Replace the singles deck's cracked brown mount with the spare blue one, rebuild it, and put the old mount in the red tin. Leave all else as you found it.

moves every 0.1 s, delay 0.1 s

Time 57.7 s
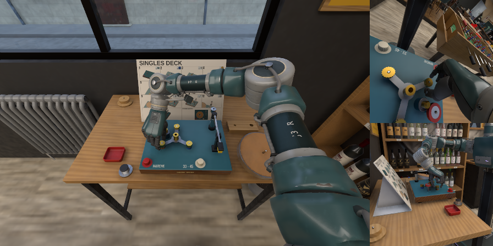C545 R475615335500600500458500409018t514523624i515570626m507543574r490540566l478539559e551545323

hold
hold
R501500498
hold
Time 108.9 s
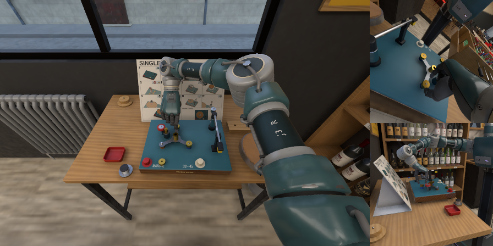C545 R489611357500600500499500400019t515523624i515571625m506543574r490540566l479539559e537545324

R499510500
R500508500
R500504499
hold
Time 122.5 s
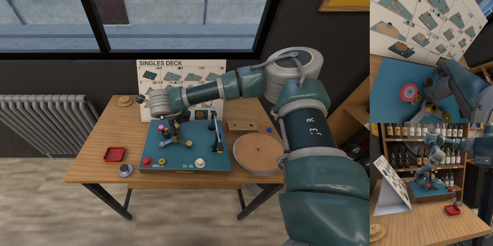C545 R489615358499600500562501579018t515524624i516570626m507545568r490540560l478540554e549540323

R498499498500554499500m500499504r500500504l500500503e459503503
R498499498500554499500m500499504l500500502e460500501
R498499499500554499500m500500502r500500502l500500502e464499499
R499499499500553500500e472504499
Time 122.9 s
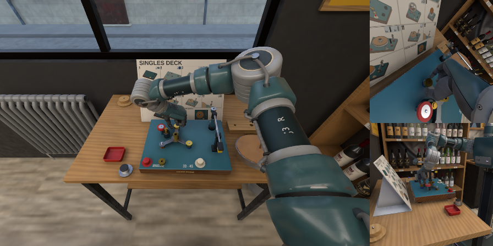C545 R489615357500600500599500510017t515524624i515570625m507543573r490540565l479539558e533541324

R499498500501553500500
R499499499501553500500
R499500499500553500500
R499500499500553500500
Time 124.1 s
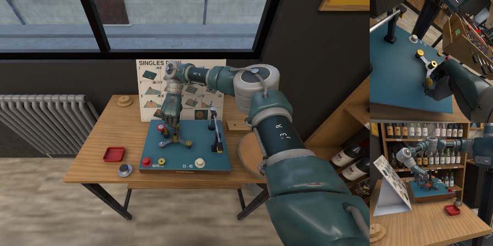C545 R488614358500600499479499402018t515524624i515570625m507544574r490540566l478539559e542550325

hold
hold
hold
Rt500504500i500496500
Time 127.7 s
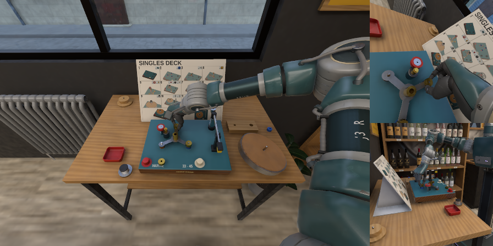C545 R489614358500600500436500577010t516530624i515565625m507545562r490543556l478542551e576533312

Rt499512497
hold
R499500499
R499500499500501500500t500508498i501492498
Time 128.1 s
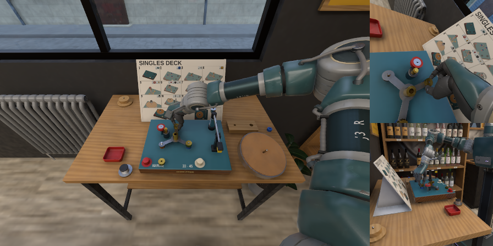C545 R489614358500600500436500576010t514530624i515565625m507545562r490543556l478542551e576533313

R499500499500505500500t500502499i500498499e502510502
R499500499500513500500t501500500i500501500e504517503
R500500499500530500500t501499500i500502500e494521508
R500500498501546499500t501498500i500502500
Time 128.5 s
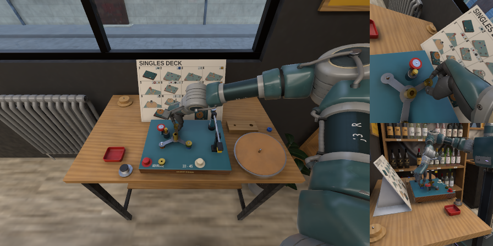C545 R489614358500600499447501585012t514528624i515566625m507545562r490543556l478542551e576538314

R498499498501553499500t501498500i500502500
R498498499501554500500t500498500i500502500
R499499499501554499500t500497500m500500501r500499501l500500501
R500499498501554499500m500499505r500498504l501498503e451501513
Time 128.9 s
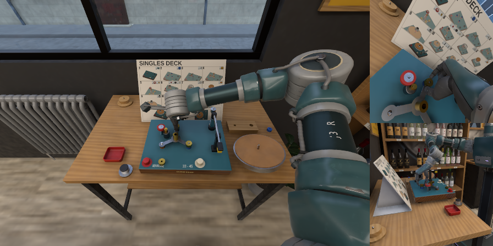C545 R489615358499600499521501598015t515526624i515569625m507545562r490543556l478542551e560540321

R499499498501554499500m500499506l500499503e450500510
R499498499500554499500i500501500m499500506r500499506l500498505
R499499499500554499500m499500506l500499504e457502504
R500500498500554499500m500500502r500500502l500500503e459500502
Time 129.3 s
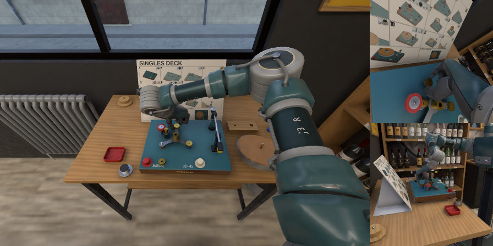C545 R489615358499600500584501554017t514524624i515570625m506544569r490541561l478540556e542541324

R499498498500554499500m500500502r500500502l501500502e462496499
R499498499500554500500m500500502r500500502
R498498500501554500500e478514501
R499500499500553500500m500500502r500500502l500500501
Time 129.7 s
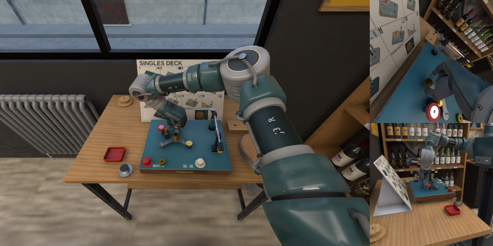C545 R489614358499600500597501477018t514524624i515570625m506544572r490541564l479539559e530543324

R499500499500553500500
R499500499500553500500m500500501r500499501
R500500499501553500500
R500500499501553500500
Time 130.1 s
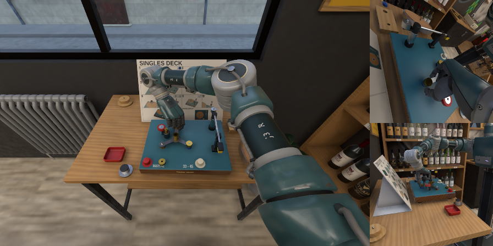C545 R488615358500600500552500415018t514524624i515570625m506543574r490540566l479539559e531550324

R500500499500553500500e526504501
R500500499500549500500
R500499499500530500500
hold
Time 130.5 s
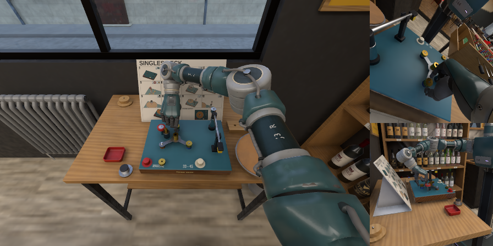C545 R488615358500600499482499402018t514524624i515570625m506543574r490540566l479539559e542550325

hold
hold
hold
R500499499501500500500t501504500i500497500
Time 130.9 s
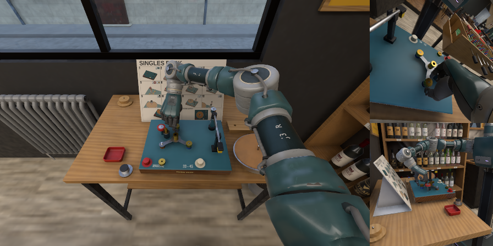C545 R488615358500600499479499402018t514524624i515570625m506543574r490540566l479539559e542550325

hold
Rt500504500i500497500
Rt500503500i500497500
Rt500503500i500497500
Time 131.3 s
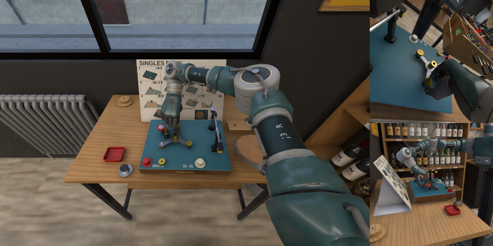C545 R488614358500600500479500402013t515528624i515568625m506543574r490540566l479539559e542550325

Rt500498500i500497500
Rt500501500i500499500
Rt501507498i501495498m500500499r500500499l500500499
Rt501513497i501489497m500500497r500500497l500500497
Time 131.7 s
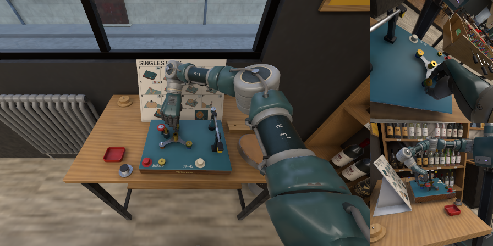C545 R488614358500600500479500402012t515528624i515566625m506543574r490540566l479539559e542550325

Rt501514496i502488496l501500497
R500500498500492500500m500500497r500500497
R500499498500471500500i502488497m500500497r500500497l501501498
R500499498500453500500m500500497l500500498
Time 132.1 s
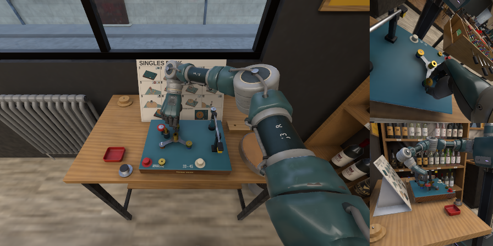C545 R488615358499600500489500401009t515530624i516565624m506544570r490540562l479539556e538550325

R499499497500446499500m500500497r500500497l500500498
R500499498500445499500m500500497r500500497l500500498
R501499498500445499500
R501499499500445500500m500500497r500501498l500501498
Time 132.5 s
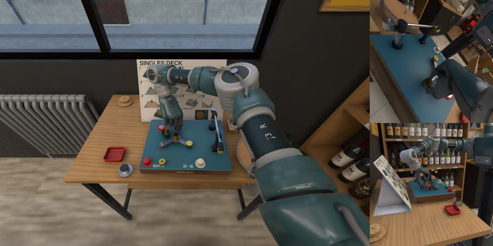C545 R489615358499600500563500422009t515530624i516565625m507544566r490540559l479540554e529547324

R501499499499445500500e500481498
R501499499500446499500
R500499499500446499500t502513497m500501498r499501499l500501499
R500499500500446500500
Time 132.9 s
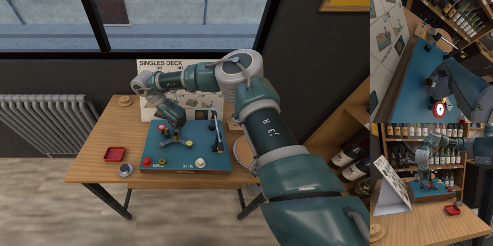C545 R489615358500600500600500492009t514530624i516565625m507544564r491541557l479541552e533539323

R501499500500446500500
R500499500500446500500r500501499
R500499500499445500500
R500499500499445500500
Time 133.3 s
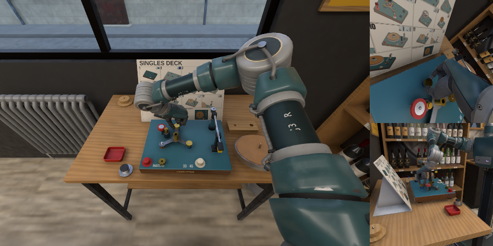C545 R489614358500600500575500566010t515529624i516564625m507545562r490542556l478542551e546532322

R500500500500446500500e544491490
R499500500500446501500
R498500499500445501500e553513488
R499500499500447501500
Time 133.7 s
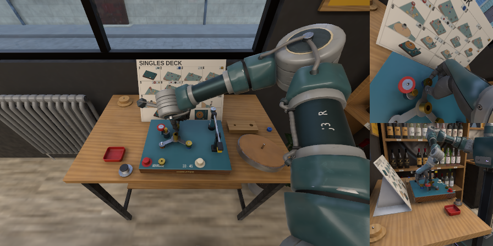C545 R489614358500600499503501600010t515529624i516564625m507545562r490542556l478542551e565532317

R499500499500452501500
R498501499500457500500
R498500499500470500500
R499500499500487501500
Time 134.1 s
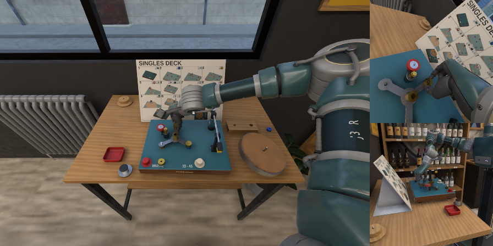C545 R489614358501600500440500580010t515530624i516565625m507545562r490542556l478542551e576534313

hold
hold
hold
R498500499500505500500t501507498i501494498e502506501
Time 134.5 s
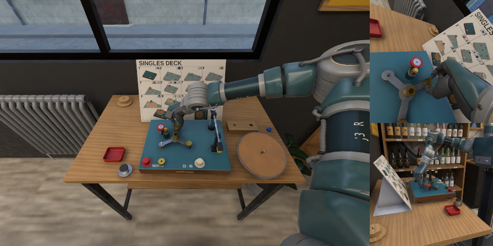C545 R489614359500600500435500576010t515530624i516564625m507545562r490542556l478542551e576534313

R498500498500513500500t500501500i500499500e501514503
R499501498500529499500t500499500i500501500e494520508
R499500498500545499500t501499500i500502500
R499500499500553500500t501498500i500502500
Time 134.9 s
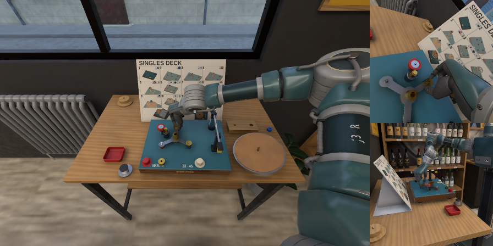C545 R489615358500600499460501592012t514528624i515566625m507545562r490542556l478542551e573540316

R499499499501555500500t500497500i500502500
R500499499501556499500t500497500i500502500
R500499499501555499500t500497500m500499505r500500503l500499501e451498513
R499498499501555499500m500499506r500499504l501498505
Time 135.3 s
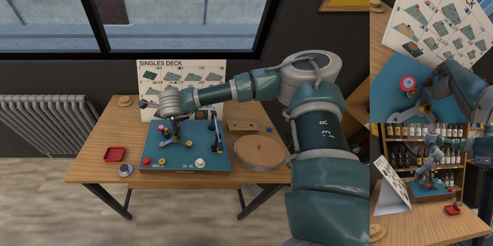C545 R489615358499600499537501593016t515525624i515569625m507545563r490542556l478542551e556540322

R499497498501555498500m500501507r500498507l500499504
R499499498500555498500m500500506l500499502e456504505
R500499498500555499500m500500502r500499504l500500502e456497502
R499498499501555499500i499501500m500500502e461495499
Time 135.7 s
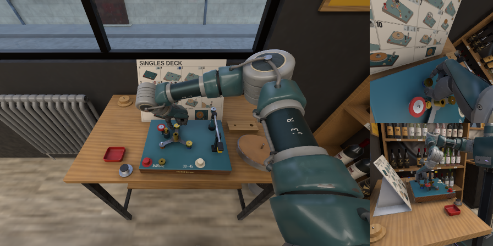C545 R489615358499600499592501539018t515524624i516569625m507544571r490540563l478540555e538541324

R499498499501554499500m500500502r500500502
R499498499501554499500l500500502e478515501
R499500498500554499500
R499500499500553500500m500500501
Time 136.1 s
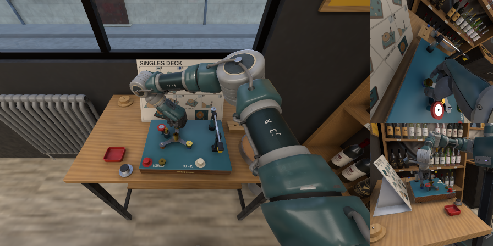C545 R489614358500600500592500460018t515524624i515571625m507544573r490540565l478540558e529545324

R499500499500553500500l501500501
R500499499501553500500
R500500499501553500500
R500500499501553500500l500499501e526506502
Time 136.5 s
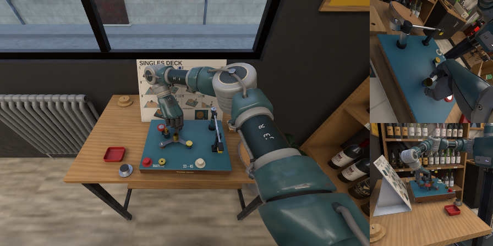C545 R488614358500600500536500407018t515524624i515571625m507544574r490540566l479540559e533551325

R500500499500550500500
R500499498500532501500
hold
hold
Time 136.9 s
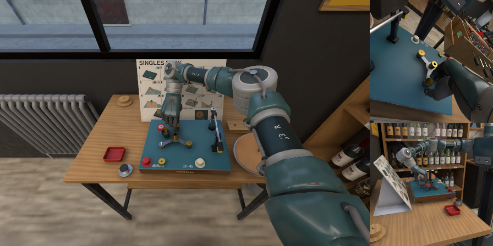C545 R488614358500600499479499402018t515524624i515571625m507544574r490540566l479539560e542551325

hold
R499500499
Rt500504500i500497500
Rt500505500i500496500
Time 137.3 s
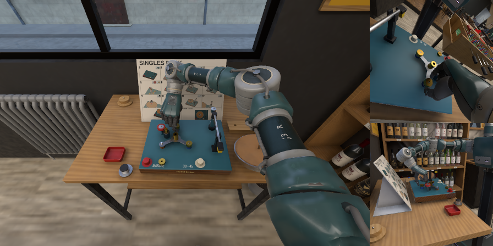C545 R488614358499600500479499402018t515524624i515570625m507544574r490540566l479539560e543551325

Rt500505500i500496500
Rt500504500i500496500
Rt500501500i501500500
Rt501505499i501496499l500500499
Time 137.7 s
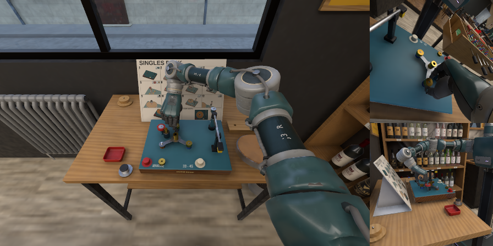C545 R488614358499600500480499402012t515528625i515566625m507544574r490540566l479539560e543551325

Rt501507498i501494499m500500497r500500497l501500497
Rt501506498
R500499498500494499500t500507498m500500497r500500497l501501497
R500499498500473499500i501494498m500500497r500500497l500500497
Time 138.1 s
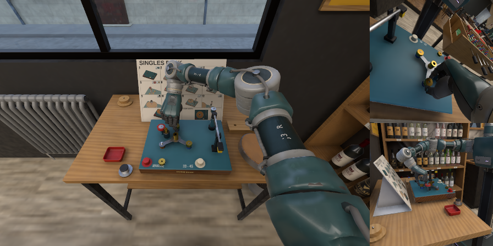C545 R488614358499600500480499402010t515529624i515565625m507544571r490540563l479539557e542551325

R500499498500454500500m500500497l500500498
R499498498500447500500t501507499m500500497r500501497l500500498
R500498498500445500500t500508498i500493498m500500497l500501498e475490498
R500498498500445499500t500510498i501491498m500500497r500501498
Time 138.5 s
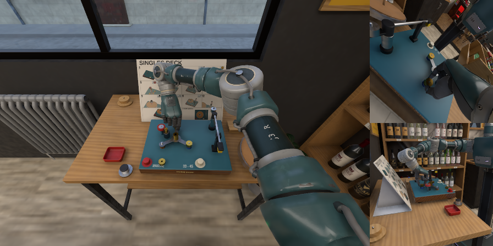C545 R489614358499600500543500410010t516530624i516565625m507544567r490540560l479539554e530549324

R500498498500445499500t499511497i501489497m500500497r500501498l500501498
R500498498500445499500t499512497i502488497
R501498499500445500500t499513496i502486496m500501498r499501498
R501498499500445500500l500501499e514480498
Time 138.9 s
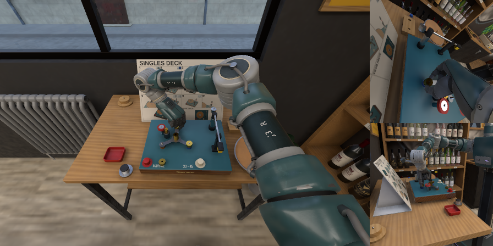C545 R489615358500600500595500470009t516530624i515565625m507544564r490541557l478541552e531542324

R501498499500445500500r500501499
R500498499500446499500r500501499
R500499499500446499500t500514496
R500499500500446500500
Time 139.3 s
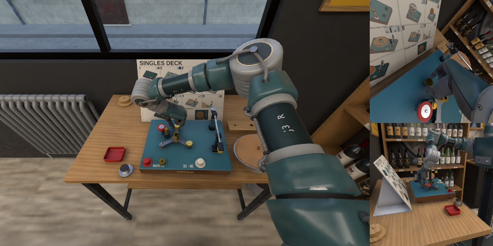C545 R489615358500600500588500548010t515530624i515564625m507545563r490542556l478541551e542534322

R500499500499446500500e540487492
R500499500499445500500
R500499500500445500500
R499499499500446501500e552510488
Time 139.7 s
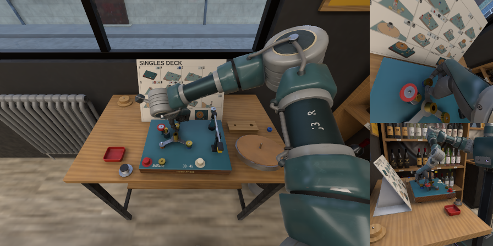C545 R489614358501600499525501597010t515530624i515564625m507545563r490542556l478542551e559530319

R499500499500447501500
R500500499499452501500
R500500499499456501500
R499500500500469501500
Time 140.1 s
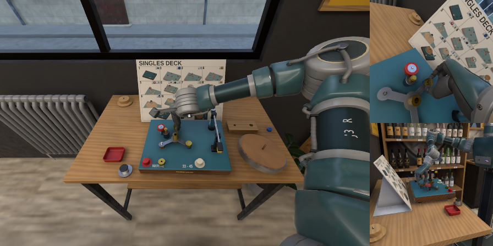C545 R489614358501600500452501588009t515531624i515565625m507545563r490542556l478542551e575534313

R499499500500486501500
Rt500511497i502488497r500501500
Rt500507498i502493498
Rt499506499i501495499
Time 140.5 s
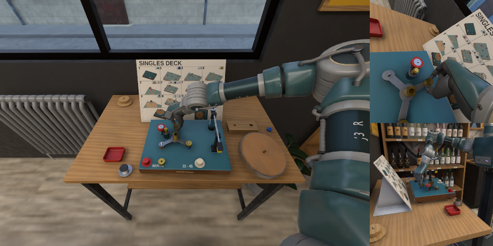C545 R489614358500600500435500576010t515530624i515565625m507545563r490543556l478542551e576534313

Rm500500501r500500501l501500501
Rt500507498r500499501
R500500499500502500500t500504499i500497499
R500500499500507500500t500501500i500499500m500500499r500500499l500500499e504511501
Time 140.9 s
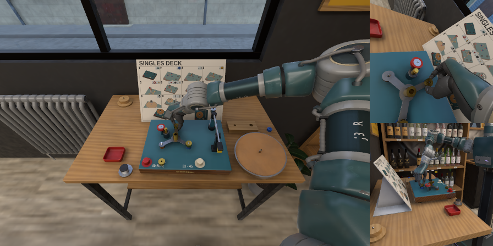C545 R489614358500600500436500577011t514529624i515565625m507545564r490542557l479541552e576534313

R499500499500518500500t500499500i500501500m500500499r500501499e503521504
R500500498500535500500t500498500i500501500e491520509
R499500498501548499500i500502500
R498499498501553499500t500497500i500503500
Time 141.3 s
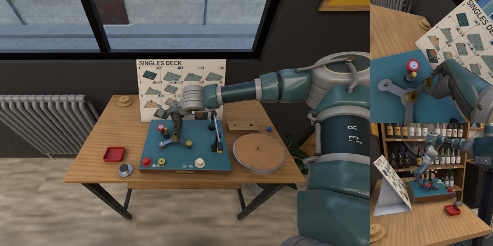C545 R489614358499600499468501595013t514527625i515567625m507545563r490543556l478542551e572540316

R498499499501554499500
R499499499501554499500t500497500m500499503r500499502l500499501
R499499498501554499500t501498500m500499507r500497504l500498505e451498512
R499499498500554499500m499498507r500498506l500499504
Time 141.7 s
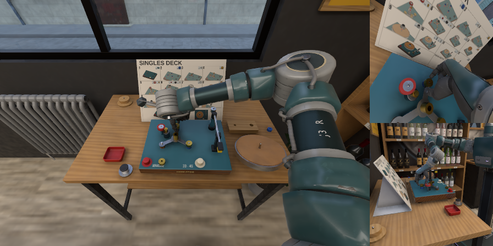C545 R489614358499600500545501589017t514524625i515569625m507544565r490542557l478541552e554540322

R499499498500554499500m499500506r500499503l500499503e455506507
R500501498500554499500m499500505r500500502l501500502e459501503
R499499498500554499500m500500502r500500502e459495500
R498498499500554499500m500500502l501500502e464496498
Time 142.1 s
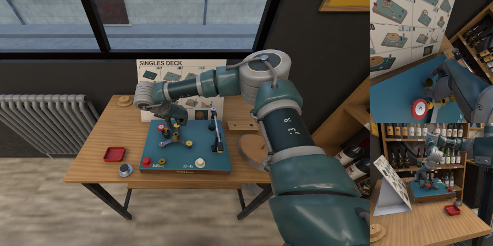C545 R489615358499600500595501530018t515524625i515570625m506543573r490541562l478540556e537541324

R498498499501554500500r500500502l500500502
R499499499501553500500r500500502
R500500499500553500500r500500502l500500502
R499500499500553500500
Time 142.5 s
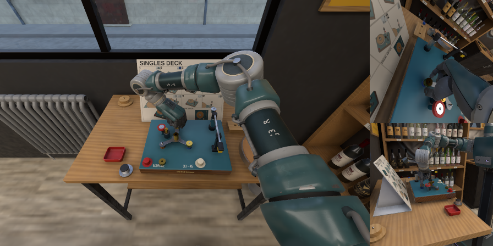C545 R489614358500600500588500453018t515524625i515570625m506543574r490541565l479540558e529546324

R499500499500553500500
R499500499501553500500
R500500499501553500500e520506502
R500500499501554500500
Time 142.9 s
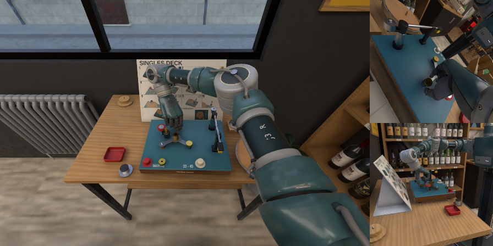C545 R488614358500600500529500404018t515524625i515570625m506543574r490541566l479539559e534551325

R500499499501544500500
R500500499500523501500
hold
hold
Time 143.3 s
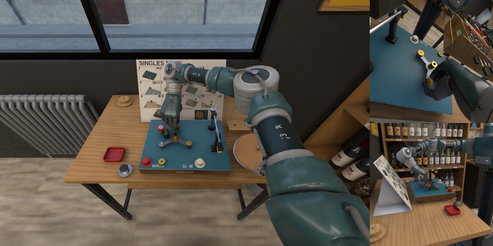C545 R488614358500600499479499402018t515523625i515570625m506543574r490541566l479539559e542551325

R499499498
hold
hold
hold
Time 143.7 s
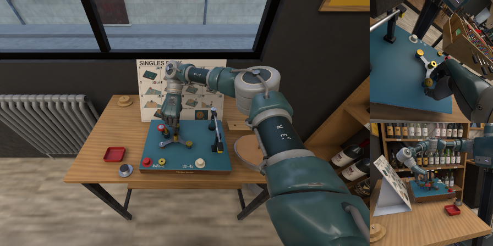C545 R488614358499600500479500402018t515524625i515570625m506543574r490541566l479539559e543551325

hold
Rt500505500i500497500
Rt500506500i500495500
Rt500506500
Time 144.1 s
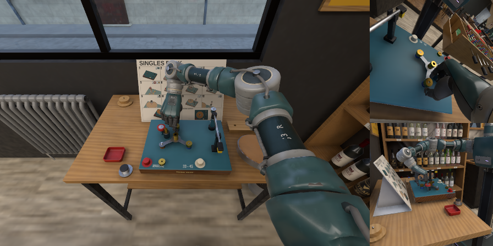C545 R488614358499600500479500402015t515526625i515569625m506543574r490541566l479539559e543551325

Ri500495500
Rt500504499i500497499
Rt501510497i501492498m500501498r500500498l500500498
Rt502515495i502488496m500500497r500500497
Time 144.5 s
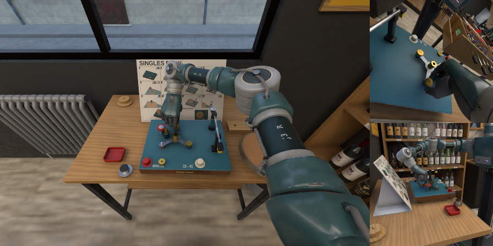C545 R488614358499600500479500402011t515528625i515565625m506543574r490541566l479539559e543551325

Rt501514496m500500497l501500497
R500499498500493500500t501515496i502487496m500500497r500500497
R500499498500473500500m500500497r500500497l501501498
R500499498500455499500m500500497l500500498
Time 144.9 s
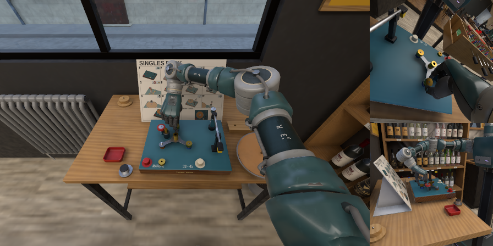C545 R488614358499600500488500401009t515530624i516564625m506544570r490541562l479540556e539551325

R499499498500447499500m500500497r500500497l500500498
R500498498500445499500
R501498498500445500500t501514496m500500497r500501497l500501498
R501498499500445500500e493483498
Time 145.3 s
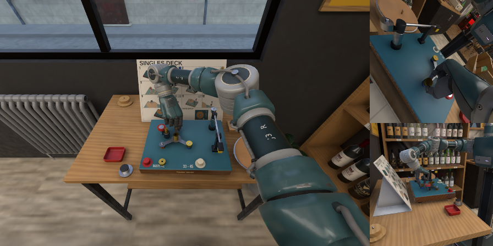C545 R489615358499600500561500421009t515530624i516565625m506544566r491540559l479540554e530548324

R500498499500445499500
R500498499500445499500m500501498r499501499l500501498
R501499499500445500500
R501499500500446500500
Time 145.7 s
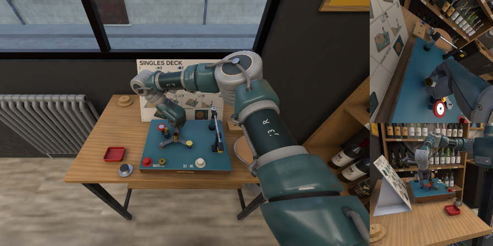C545 R489614358500600500599500490009t515530624i516565625m506544563r490542557l478541552e533540323

R500498500500446500500t502514496r500501499
R500498500500446500500
R500499500500445500500
R500499500500445500500e539487492
